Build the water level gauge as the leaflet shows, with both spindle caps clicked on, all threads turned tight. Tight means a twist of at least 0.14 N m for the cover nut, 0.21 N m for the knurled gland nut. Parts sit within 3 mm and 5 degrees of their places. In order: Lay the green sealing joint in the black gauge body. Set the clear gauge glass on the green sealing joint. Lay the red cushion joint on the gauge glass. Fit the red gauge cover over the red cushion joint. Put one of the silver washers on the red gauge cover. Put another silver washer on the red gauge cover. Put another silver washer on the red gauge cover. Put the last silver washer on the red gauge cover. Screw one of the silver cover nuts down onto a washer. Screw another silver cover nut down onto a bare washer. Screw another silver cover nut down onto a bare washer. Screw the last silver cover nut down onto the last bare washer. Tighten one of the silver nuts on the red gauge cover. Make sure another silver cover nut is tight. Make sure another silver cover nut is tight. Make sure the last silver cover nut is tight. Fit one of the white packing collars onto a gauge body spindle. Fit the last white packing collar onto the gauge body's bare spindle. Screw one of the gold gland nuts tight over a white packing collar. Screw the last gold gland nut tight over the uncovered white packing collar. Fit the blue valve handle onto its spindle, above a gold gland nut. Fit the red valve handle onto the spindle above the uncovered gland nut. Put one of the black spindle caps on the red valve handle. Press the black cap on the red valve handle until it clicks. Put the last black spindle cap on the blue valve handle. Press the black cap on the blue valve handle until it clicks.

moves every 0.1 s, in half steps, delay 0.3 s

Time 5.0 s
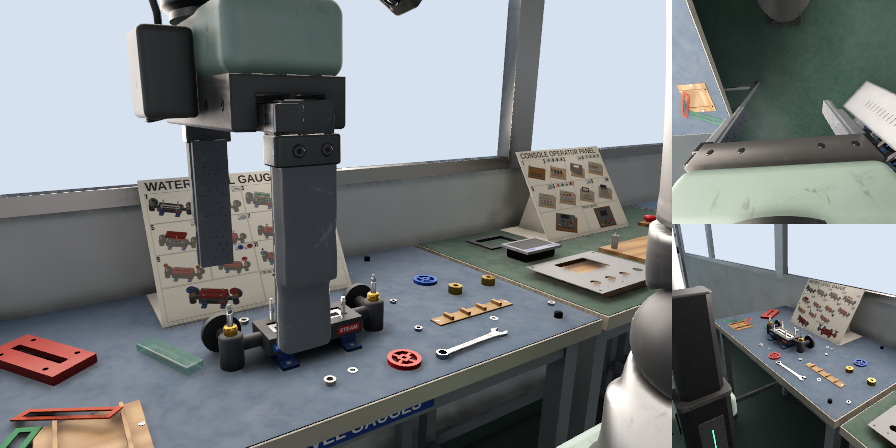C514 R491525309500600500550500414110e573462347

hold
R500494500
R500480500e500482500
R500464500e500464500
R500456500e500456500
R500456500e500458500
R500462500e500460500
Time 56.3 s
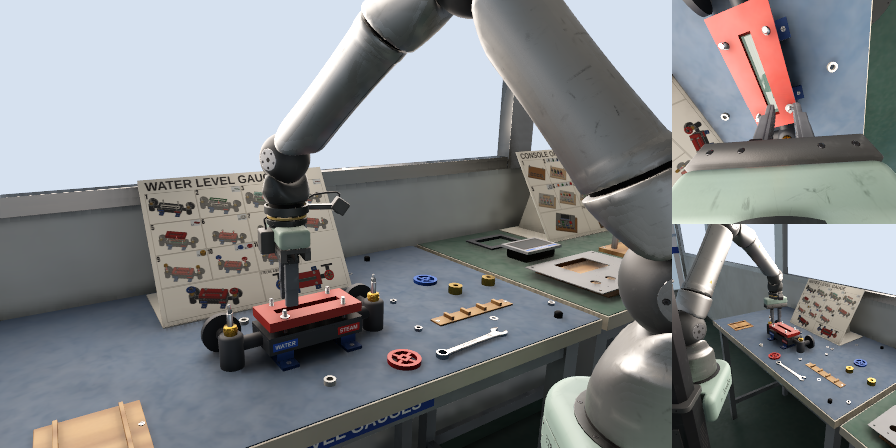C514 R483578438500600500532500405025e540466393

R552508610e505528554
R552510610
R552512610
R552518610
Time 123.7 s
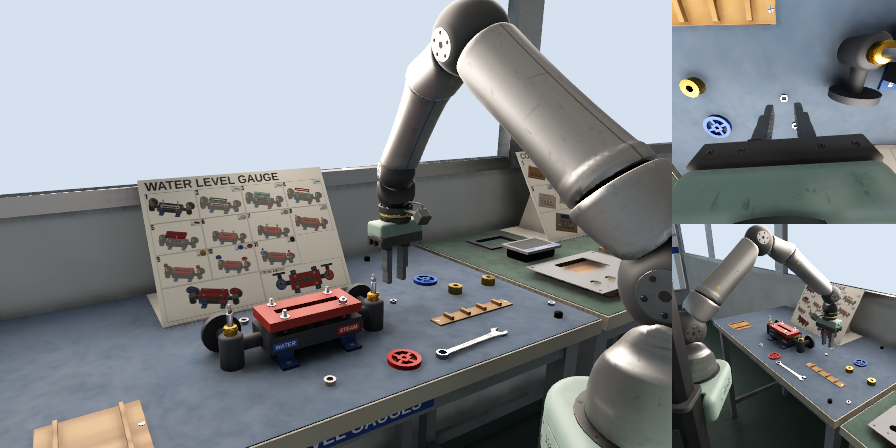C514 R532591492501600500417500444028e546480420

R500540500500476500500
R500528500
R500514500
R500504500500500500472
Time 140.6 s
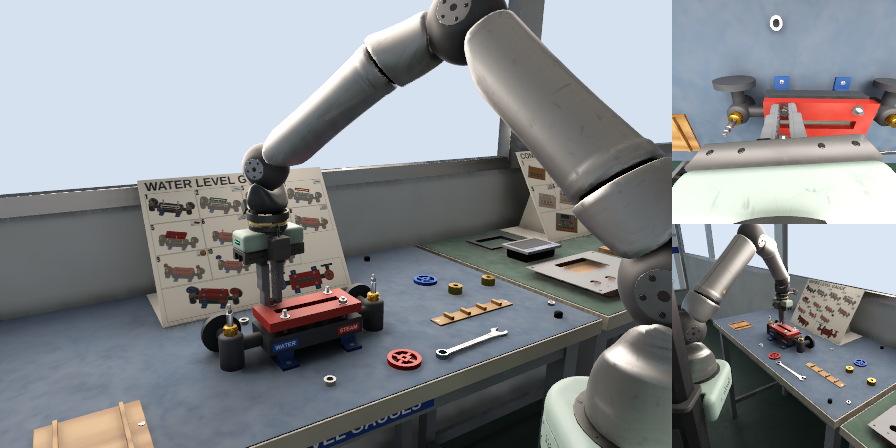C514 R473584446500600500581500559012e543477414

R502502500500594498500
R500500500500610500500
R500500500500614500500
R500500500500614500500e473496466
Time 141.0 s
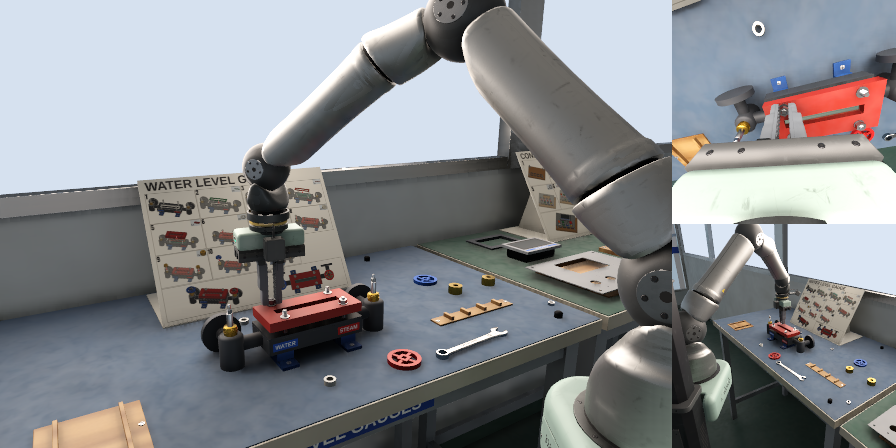C514 R473584446500600500596500527012e541476412

R500500500500614500500
R500500500500614498500
R500500500500614498500
R500500500500614500500
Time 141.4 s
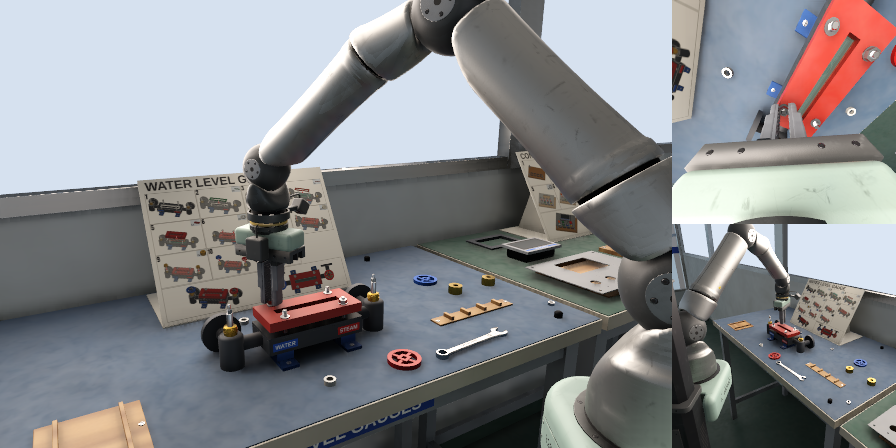C514 R473584446500600500583500444012e537475405

R498500500500614500500
R498500500500614500500
R498500500500614500500
R498500502500614500500
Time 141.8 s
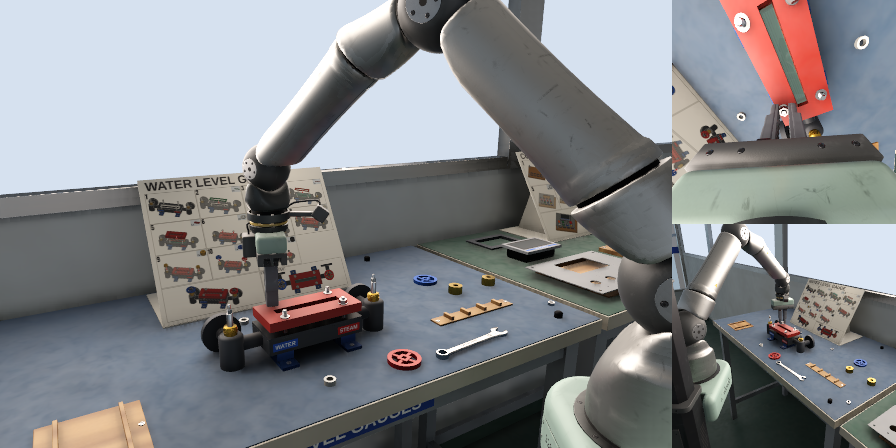C514 R474584446500600500510500400012e532474399

R498500502502614500500
R500500502502614500500
R500500502500614500500
R500500502500614500500
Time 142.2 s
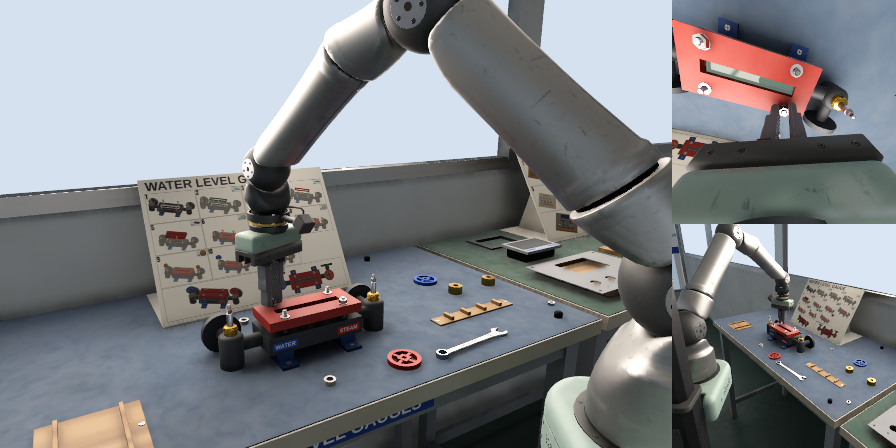C514 R473584445500600499429499429012e527475393

R500500502500614500500
R500500502500614498500
R500500502500614498500
R500500502502612500500
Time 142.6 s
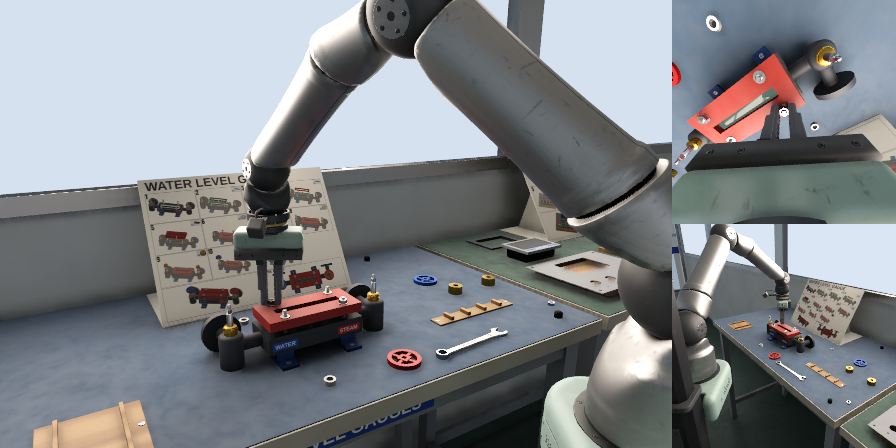C514 R473584445500600500400500509012e522477387

R502500502502602500500e475518468
R502500502500590498500
R502500502500570498500
R502500502502550500510
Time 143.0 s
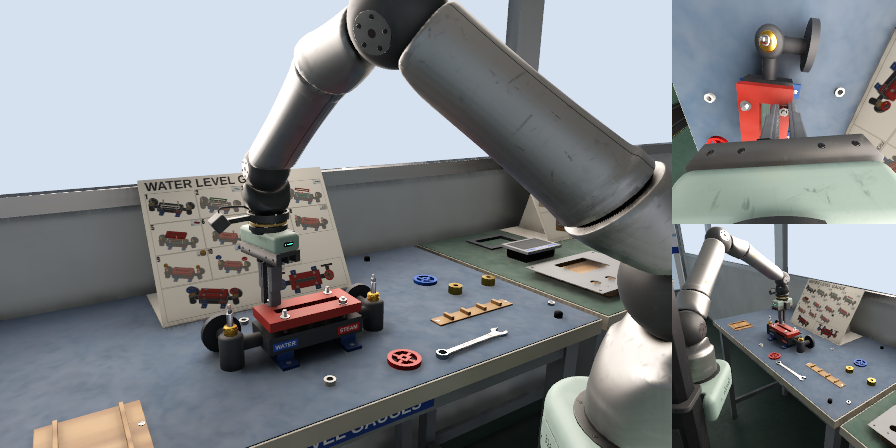C514 R473584445500600500442500581012e517480381

R502500502502526500509
hold
hold
R500500498500494500500
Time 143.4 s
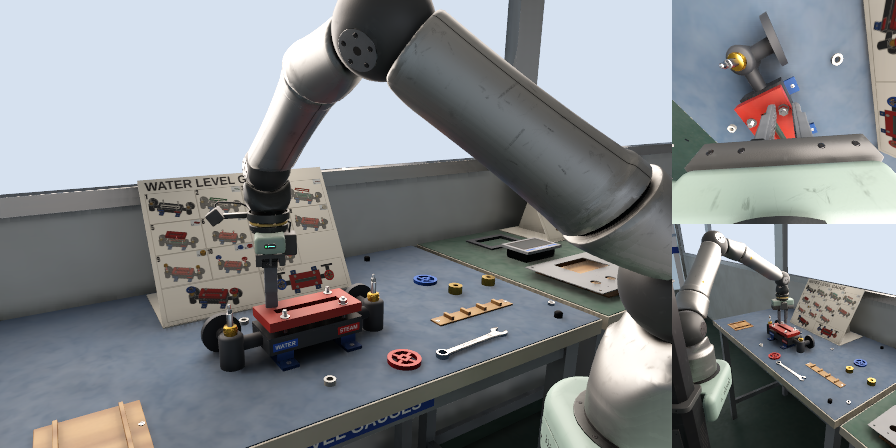C514 R473584446499600500486500599022e513483376

R500500498500466500500
R500500500500432500500
R500500502500406500500
R500500502500392500500
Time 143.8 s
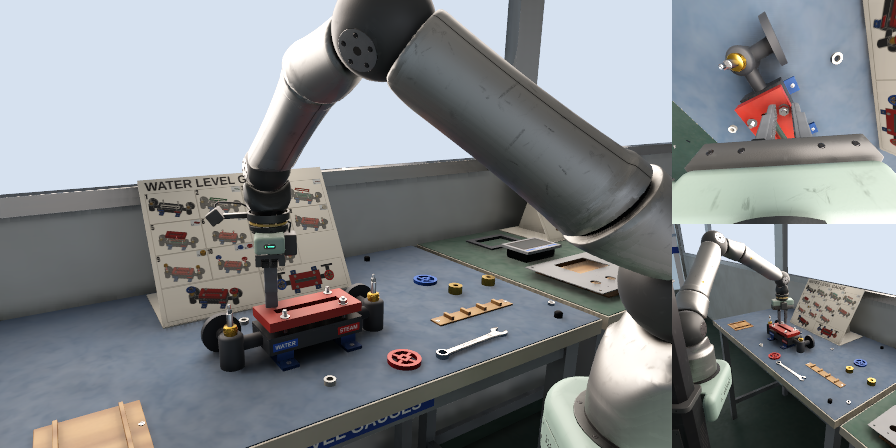C514 R473584446500600500482500598021e513483376

R500498500500388500500
R500500500500386500500
R500500498500386500500
R500500500500384500500
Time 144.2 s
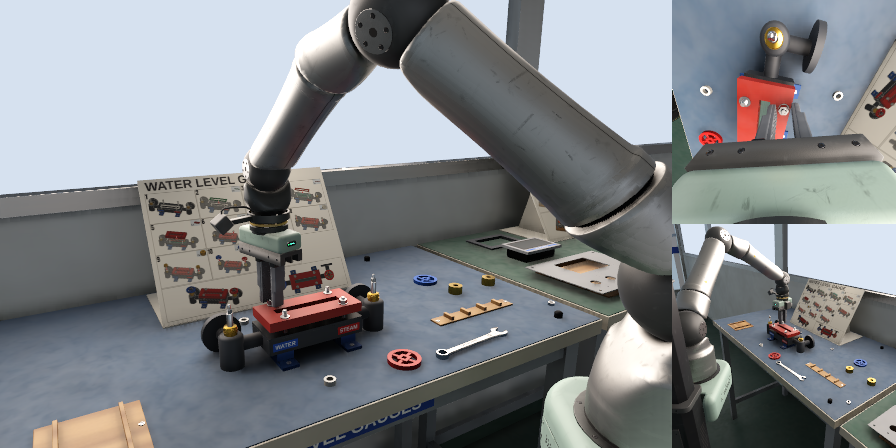C514 R473584446500600500420500561021e517480381

R500500500500384498500
R500500500500386500500
R500500500500386500500
R500498500500386500500
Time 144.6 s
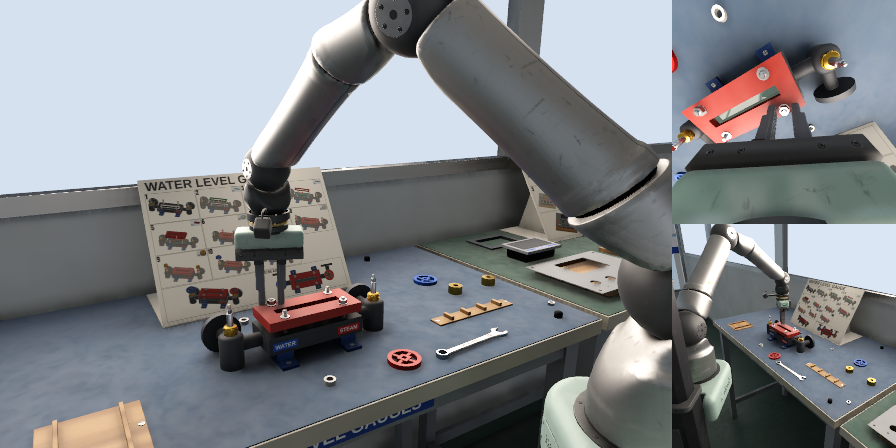C514 R473584446500600500403500477021e523477387

R500500500500386500500
R500500500500384500500
R500500500500386500500
R500500500500386500500
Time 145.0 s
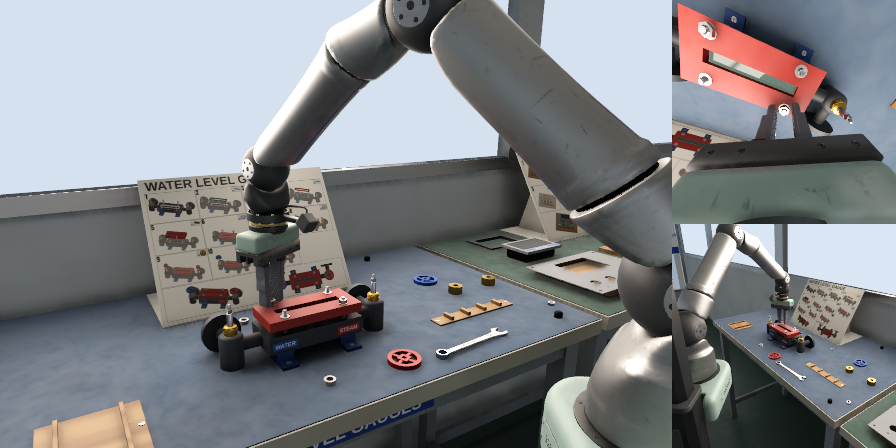C514 R473584446500600500456500410021e528475394

R500500500500386500500
R500500500500384500500e516500523
R500500500500386500500
R500502498500386500500
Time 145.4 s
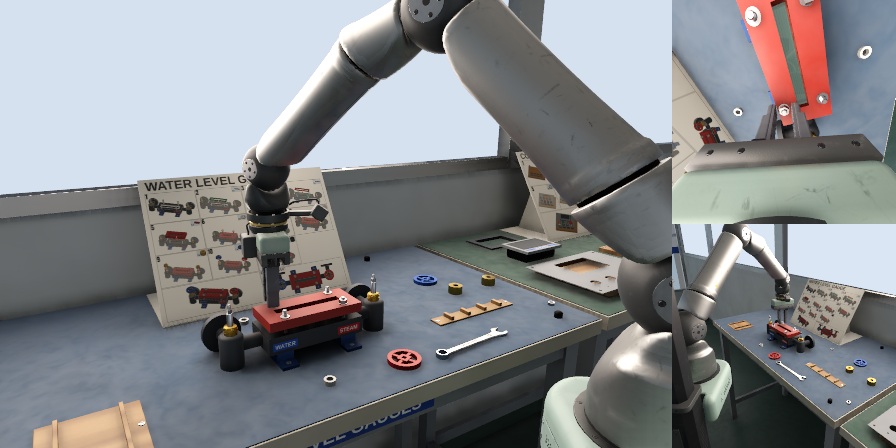C514 R473584446500600500542500409021e533474400

R502502500500386500500
R500500500500386500500
R500500500500398500500
R500500500500412500500
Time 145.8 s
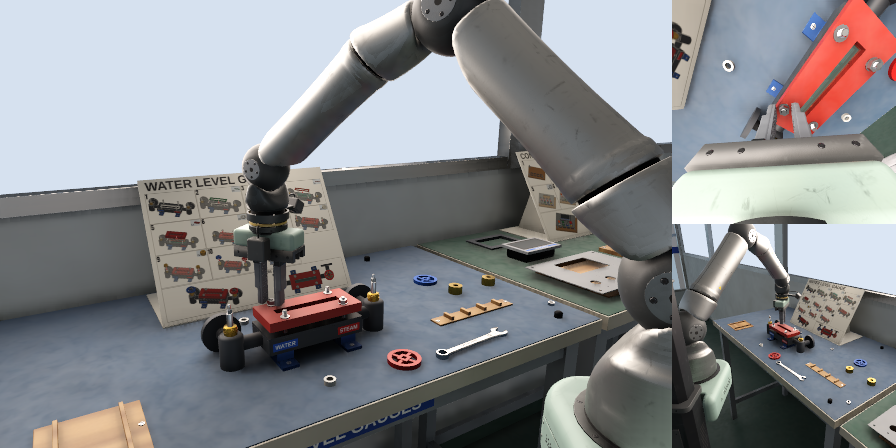C514 R473584446500600500597500474021e537475406

R500500500500430500500
R500500500500450500479
R500500500500474500500
R500500500500492500500
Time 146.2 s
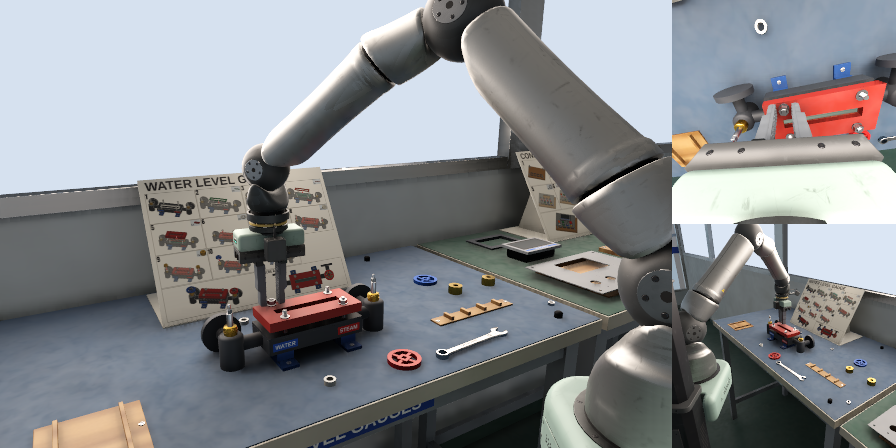C514 R473584446500600500589500546021e541476412

hold
hold
hold
R500500500500534500500
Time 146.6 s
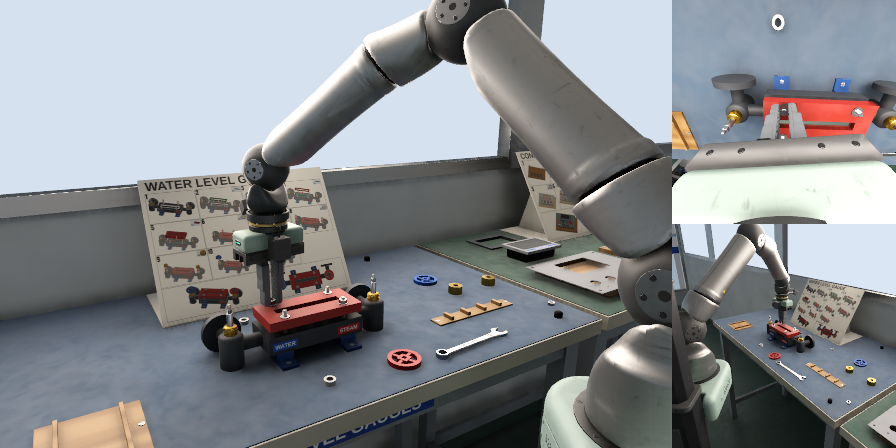C514 R473584446500600500579500561012e542476413

R500500500500572500500
R500500500500594500500
R500500500500608500500
R500500500500614500500
R500500500500614500500
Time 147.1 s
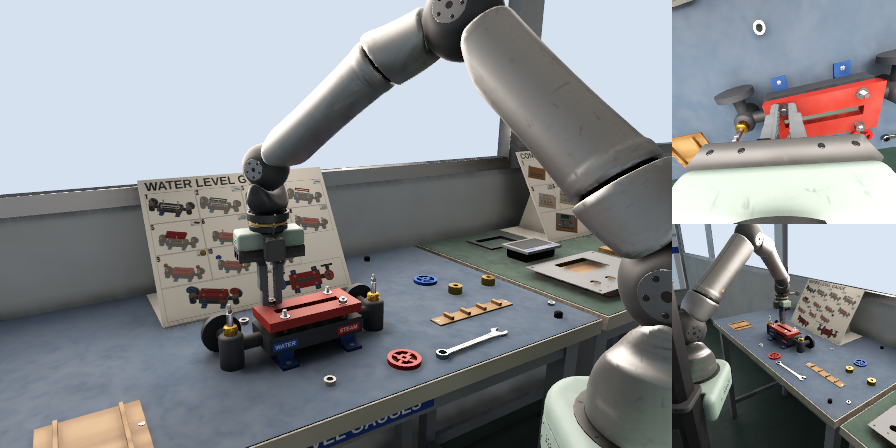C514 R473584446500600500596500529012e541476411

R500500500500614500500
R500500500500616500500
R500500500500616500500
R500500500500614498500
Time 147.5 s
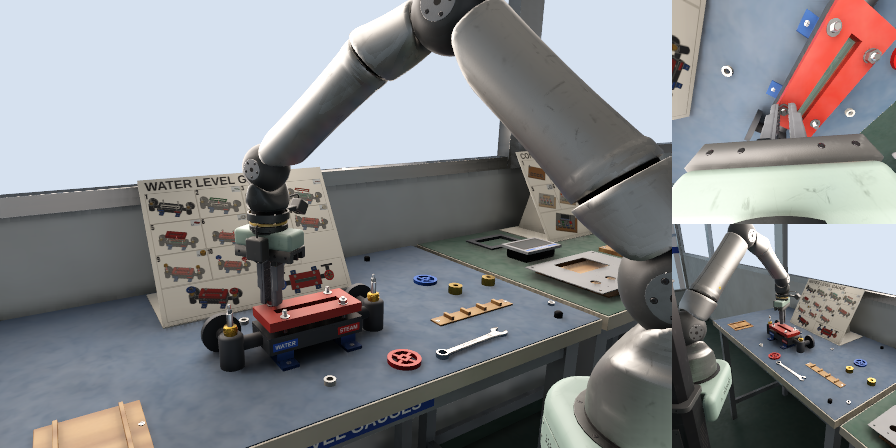C514 R473584446500600500584500446012e537475405

R500500500500614498500
R500500500500614500500
R500500500500616500500
R500500502500614500500
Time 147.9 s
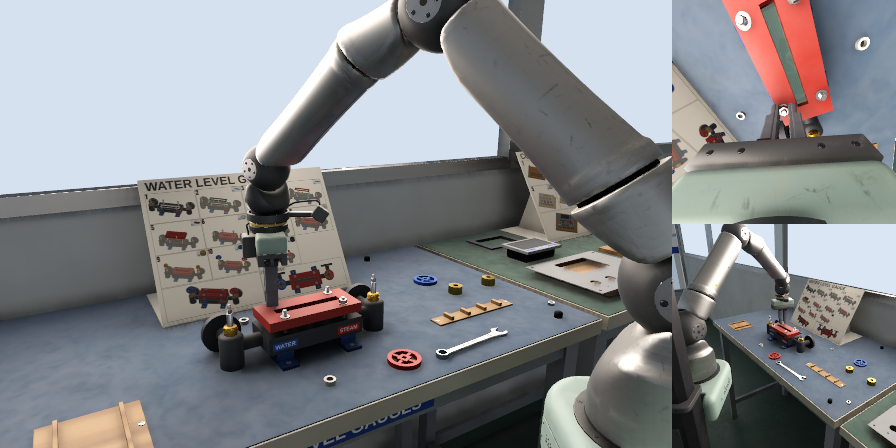C514 R473584446500600500511500401012e532474399

R500500502500614500500
R500500502500616500500
R500500502500616498500
R500498502500614498500
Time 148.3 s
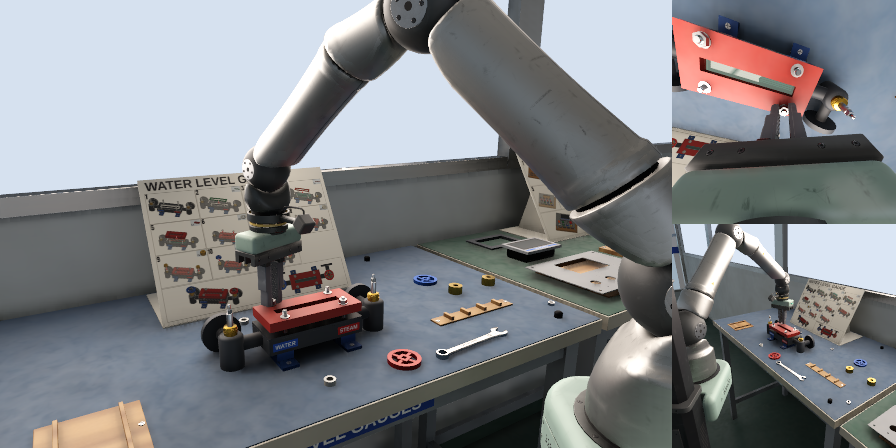C514 R473584446500600500430500428012e527475393

R500498502502614500500e473514464
R500498502502614500500
R500498502502614500500
R500498502500614500500
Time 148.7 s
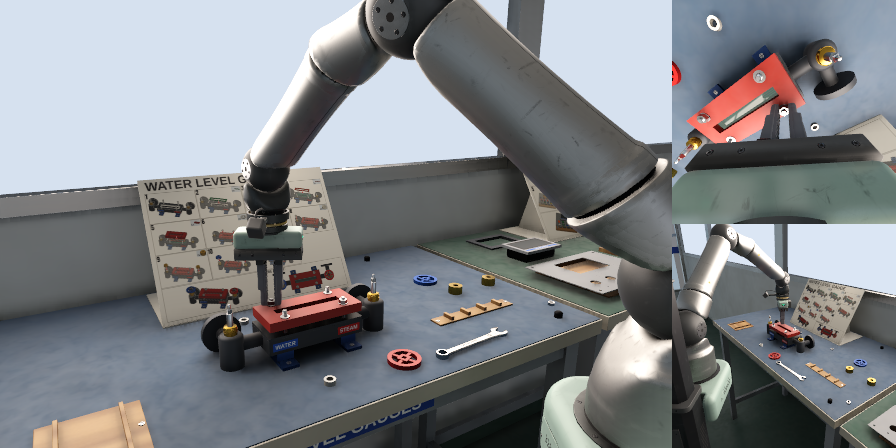C514 R473584446500600499400500508012e522477387

R500498502500604500500
R500498502500588500500
R500498502502568498500
R500498502502550498510
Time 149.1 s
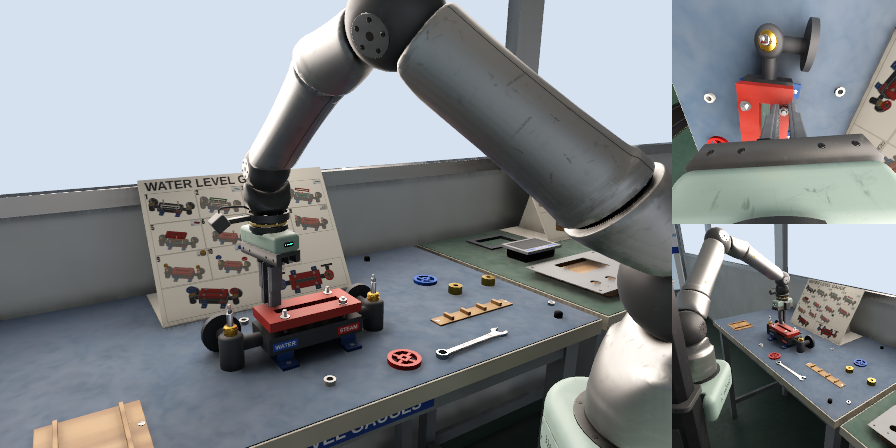C514 R473584446500600499442500582012e516481380

R500498502500528500509
hold
hold
R500502498500494500500
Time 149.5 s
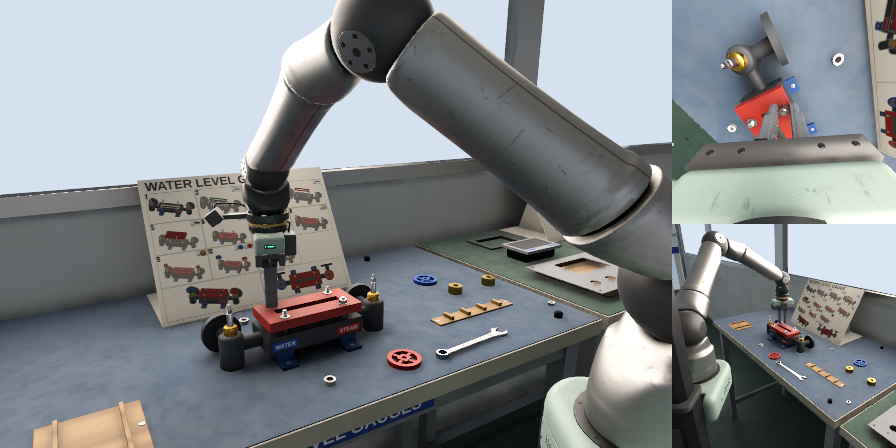C514 R473584446500600500486500599022e513483376

R502502498500464500500
R502500500500432500500
R500500500500408500500
R500500500500392500500
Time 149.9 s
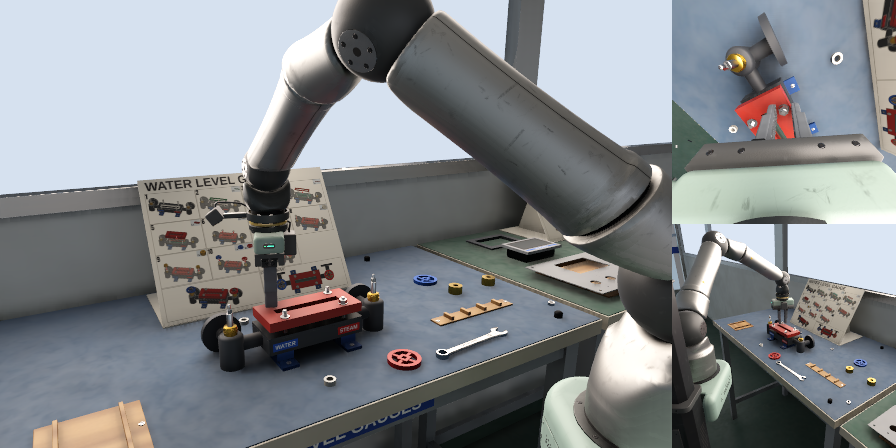C514 R473584446500600500482500598021e513483376

R500500500500386500500
R500500500500386500500
R500500500500386500500
R500500500500384500500
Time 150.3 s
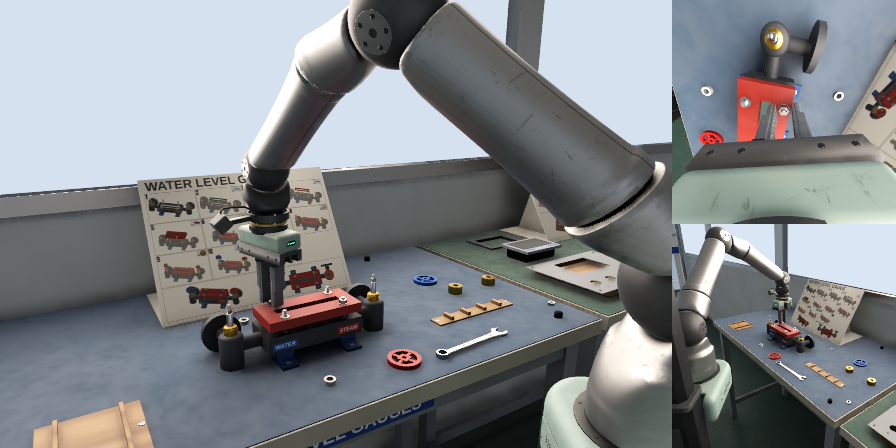C514 R473584446500600500421500561021e517480381

R500498500500384500500
R500498500500386500500
R500500500500386500500
R500500500500384500500
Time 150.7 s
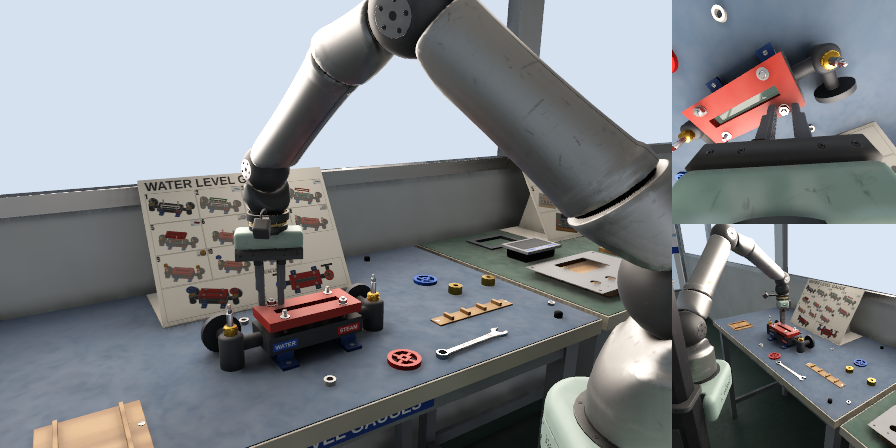C514 R473584446500600500403500477021e523477387

R500500500498384500500e518496524
R500500500498386500500
R500502500500386500500
R502500500500386500500
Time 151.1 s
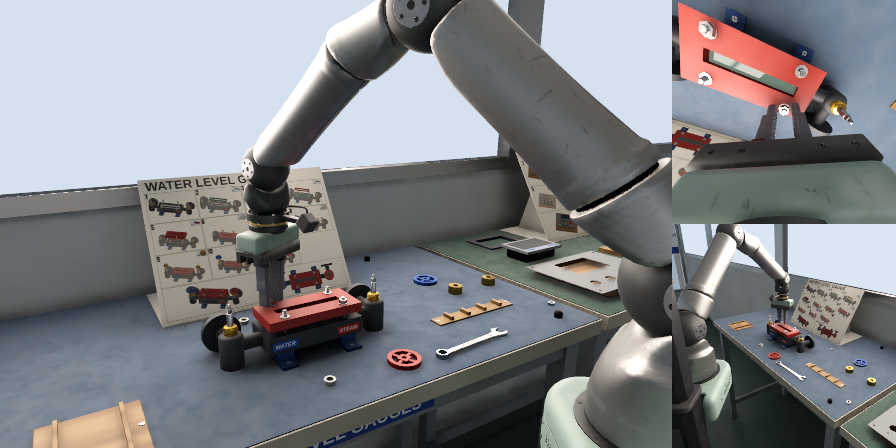C514 R473584446500600500456500410021e528475394

R500500500500386500500
R500500500500386500500
R500500500500386500500
R500500500500384500500
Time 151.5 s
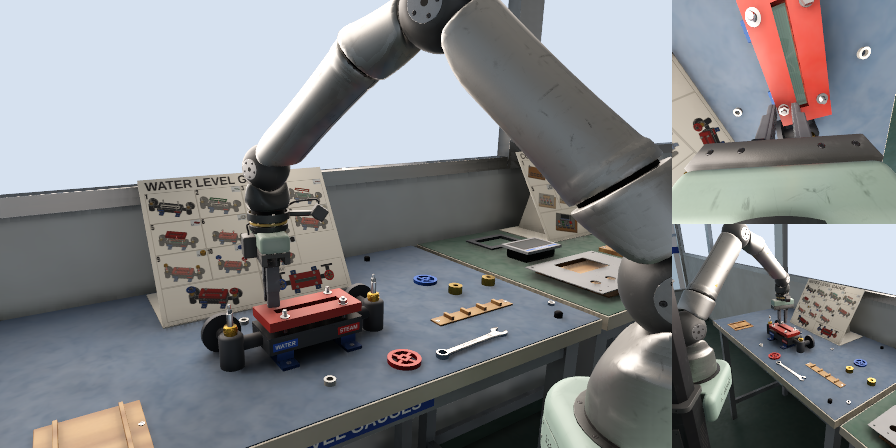C514 R473584446500600500541500409021e532474400

R500500500500384500500
R500500500500388500500
R500500500500398500500
R500500500498410502500
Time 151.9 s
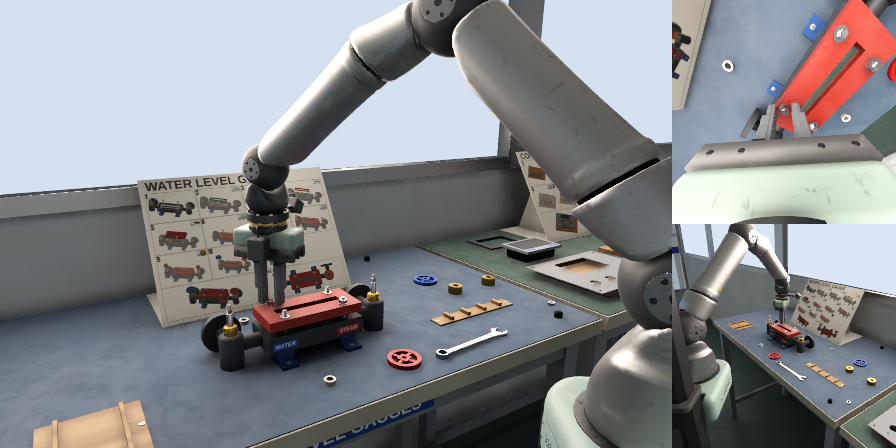C514 R473584446500600500597500474021e537475406

R500500500498430500500
R500500500500450500479
R500500498500474500500
hold
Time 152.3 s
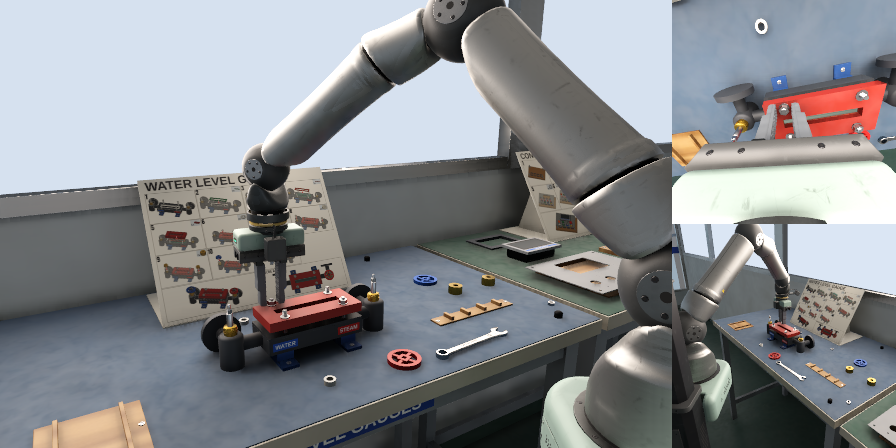C514 R474584446500600500589500546021e541476412

R500500500500500500500
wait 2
R500510500
R500518500
R500526500
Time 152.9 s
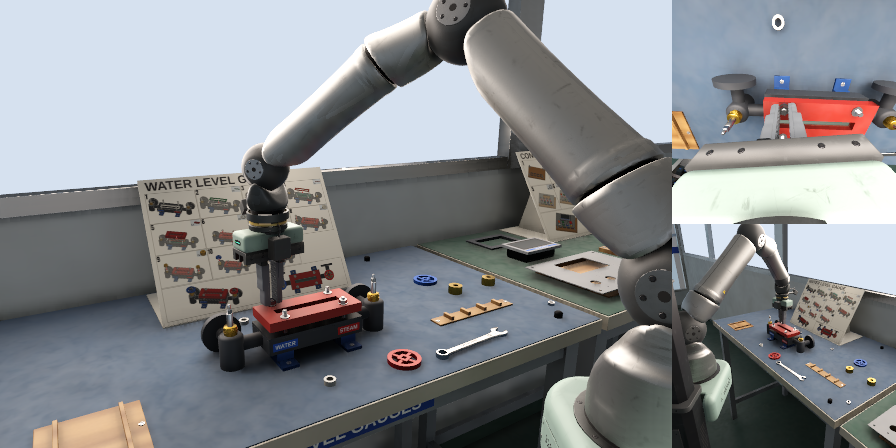C514 R473584446500600500579500561012e542477414

R500532500500506500500
R502528500500534500500
R502528500498566500500
R502528500498592498500
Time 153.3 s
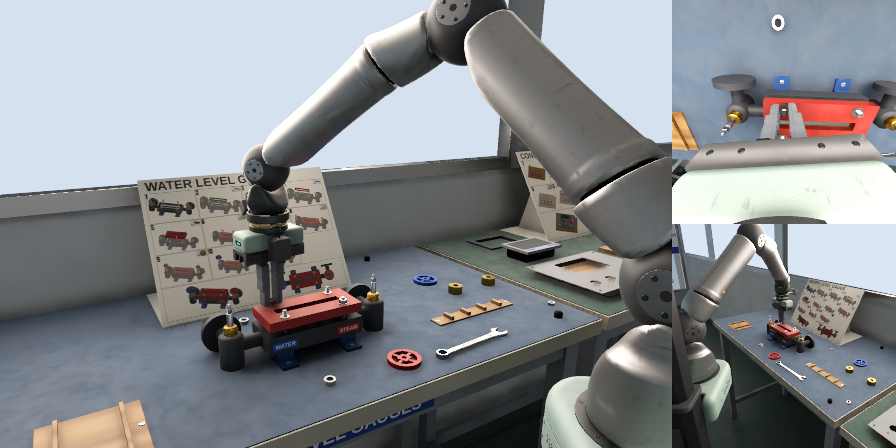C514 R473585446500600500579500561013e542477414

R502528500498606498500
R500528500500614498500
R500528500500616500500
R500528500500614500500
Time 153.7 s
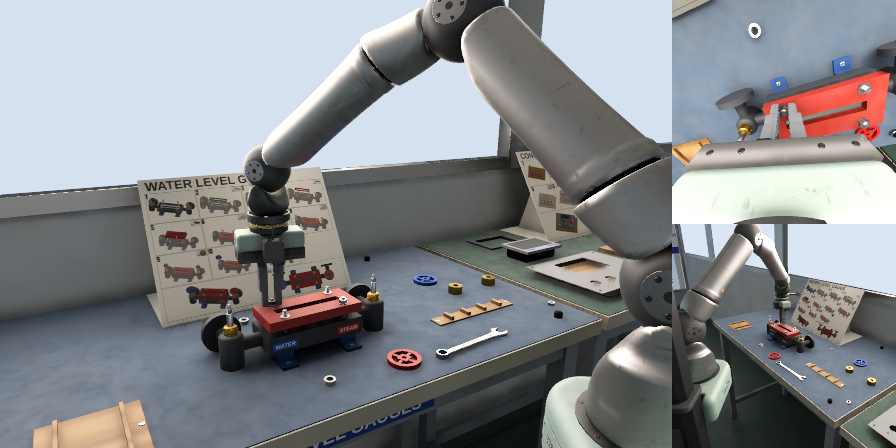C514 R473585446499600500598500521012e540476411

R500528500500614500500
R500528500500616500500
R500528500500616500500
R498528500500614500500
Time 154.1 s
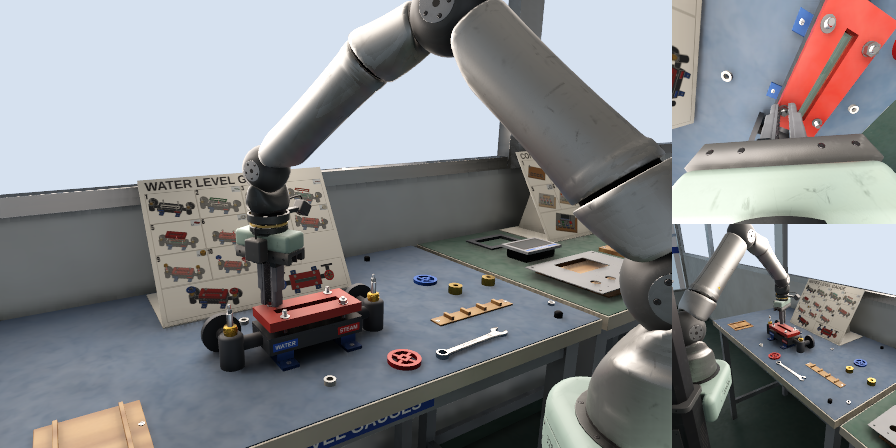C514 R473585446500600500580500440012e535475404

R498528500500614500500
R498528500500614498500
R498528502500616498500e463516471
R498528502500616500500e463518469
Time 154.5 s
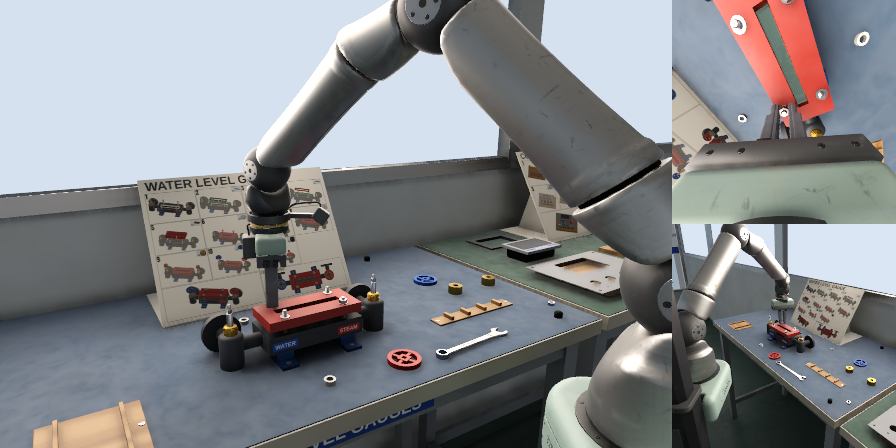C514 R474585446500600500506500400012e531475398

R498528502500614500500
R500528502500614500500
R500528502500614500500
R500528502500604500500
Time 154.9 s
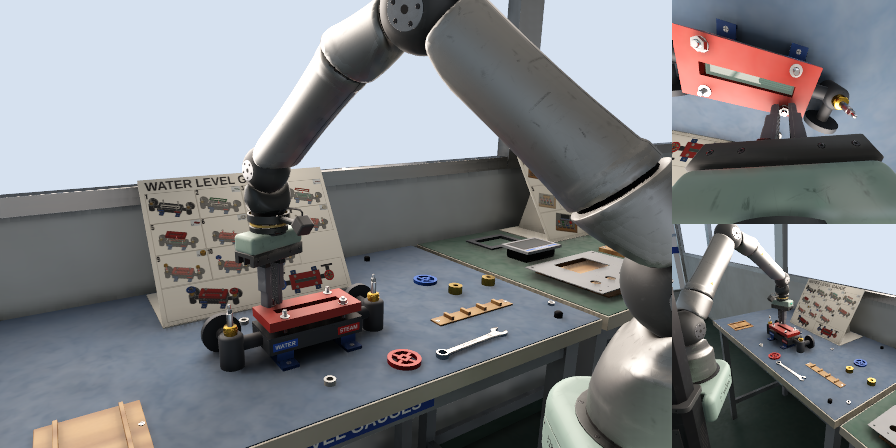C514 R474585445500600500428500431012e525476391

R500528502500588498500
R500528502500568498500
R500528502500550500500
R500528502500540500500
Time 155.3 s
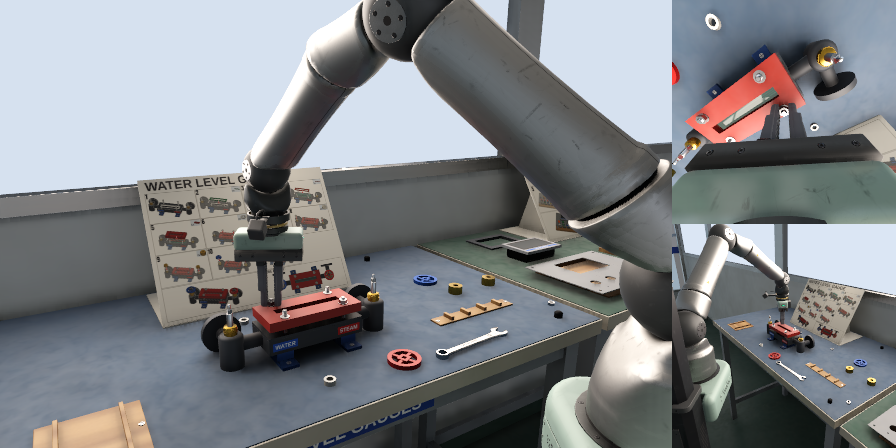C514 R473585445499600500400499506012e520478385

R500528502500540498500
R500528502500540498500
R500528502500538500500
R500528502500538500500
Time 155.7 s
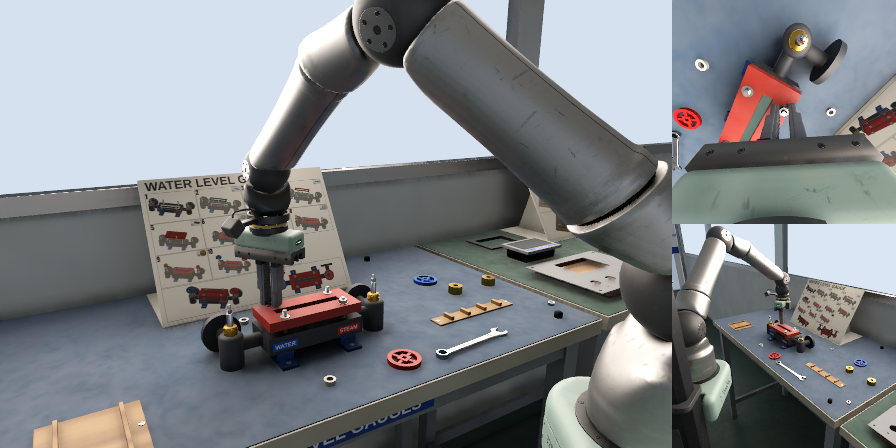C514 R473585445499600500411500545012e518480382

R502528502500540498500
R502528502500540498500
R502528502500540498500
R502528502500540498500
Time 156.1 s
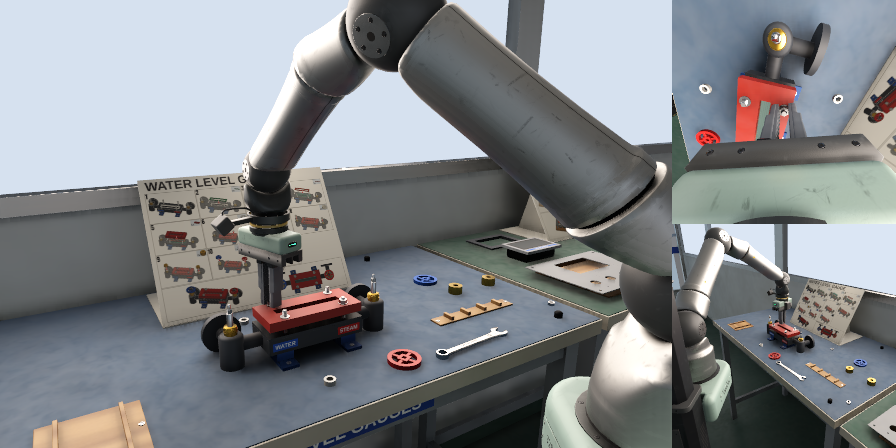C514 R473585445499600500428500569012e516481380

R502528502500540498500
R502528502500540498500
R502528502500540498500
R502528502500540498500
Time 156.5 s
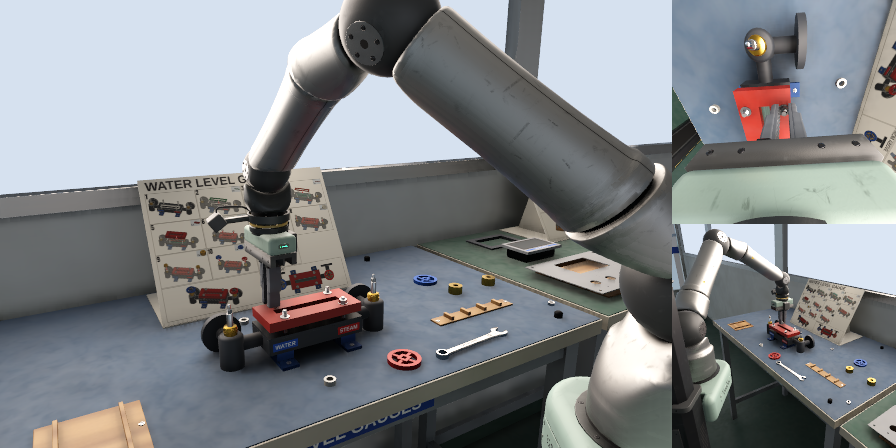C514 R473585445499600500451500587012e514482378

R502528502500540498500
R502528502500534498500
R502528502500528498500
hold
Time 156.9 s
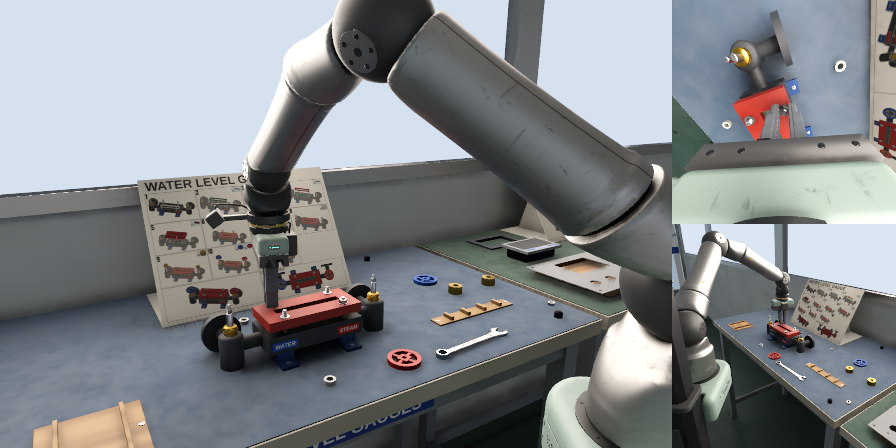C514 R473585446499600500477500597012e513484376

R502528502502508498500
hold
hold
R502528502500518498500
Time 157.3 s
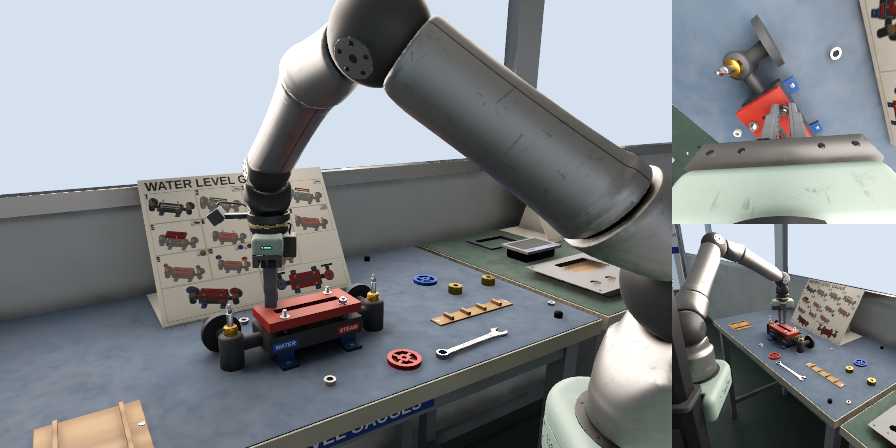C514 R473585446499600499495500600012e512485375

R502528502500534498500
R502528502500540498500
R500528500500540498500
R500528500500542498500
